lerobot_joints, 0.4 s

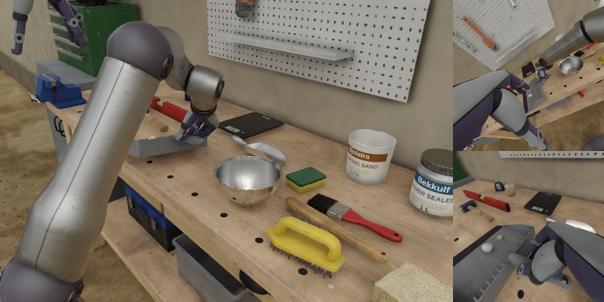R joints -5 24 96 -3 27 34, 583 -197 101, -3 60 -80, 93 -28 -24, 16, tips 20 26 137, 23 60 138, 5 57 137, -11 28 71. L joints -68 13 78 -32 80 41, 319 -36 398, 0 0 -100, -91 41 0, 106, tips 17 12 136, 28 -115 137, 6 -116 138, -18 -116 134. Camera -270 -600 516, 85 28 -44, 31 -95 0
{"right_j1.pos": -5.1, "right_j2.pos": 24.4, "right_j3.pos": 96.2, "right_j4.pos": -3.3, "right_j5.pos": 26.9, "right_j6.pos": 33.9, "right_grip.pos": 15, "right_thumb_x.pos": 19.9, "right_thumb_y.pos": 26.3, "right_thumb_z.pos": 137.1, "right_index_x.pos": 23.1, "right_index_y.pos": 59.7, "right_index_z.pos": 138.1, "right_middle_x.pos": 5.5, "right_middle_y.pos": 57.1, "right_middle_z.pos": 137.4, "right_ring_x.pos": -11.0, "right_ring_y.pos": 28.0, "right_ring_z.pos": 70.5, "left_j1.pos": -68.0, "left_j2.pos": 12.5, "left_j3.pos": 78.2, "left_j4.pos": -32.0, "left_j5.pos": 79.6, "left_j6.pos": 40.7, "left_grip.pos": 100, "left_thumb_x.pos": 16.5, "left_thumb_y.pos": 12.1, "left_thumb_z.pos": 135.8, "left_index_x.pos": 28.4, "left_index_y.pos": -114.9, "left_index_z.pos": 137.3, "left_middle_x.pos": 5.5, "left_middle_y.pos": -115.6, "left_middle_z.pos": 137.8, "left_ring_x.pos": -17.6, "left_ring_y.pos": -116.1, "left_ring_z.pos": 133.8}

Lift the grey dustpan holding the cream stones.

{"right_j1.pos": -5.2, "right_j2.pos": 22.9, "right_j3.pos": 95.2, "right_j4.pos": -2.3, "right_j5.pos": 28.9, "right_j6.pos": 33.1, "right_grip.pos": 1, "right_thumb_x.pos": 18.0, "right_thumb_y.pos": 67.3, "right_thumb_z.pos": 121.1, "right_index_x.pos": 21.2, "right_index_y.pos": 39.3, "right_index_z.pos": 128.8, "right_middle_x.pos": 5.5, "right_middle_y.pos": 39.7, "right_middle_z.pos": 127.0, "right_ring_x.pos": -10.9, "right_ring_y.pos": 28.0, "right_ring_z.pos": 71.4, "left_j1.pos": -68.0, "left_j2.pos": 12.5, "left_j3.pos": 78.2, "left_j4.pos": -32.0, "left_j5.pos": 79.6, "left_j6.pos": 40.7, "left_grip.pos": 100, "left_thumb_x.pos": 16.5, "left_thumb_y.pos": 12.1, "left_thumb_z.pos": 135.8, "left_index_x.pos": 28.4, "left_index_y.pos": -114.9, "left_index_z.pos": 137.3, "left_middle_x.pos": 5.5, "left_middle_y.pos": -115.6, "left_middle_z.pos": 137.8, "left_ring_x.pos": -17.6, "left_ring_y.pos": -116.1, "left_ring_z.pos": 133.8}
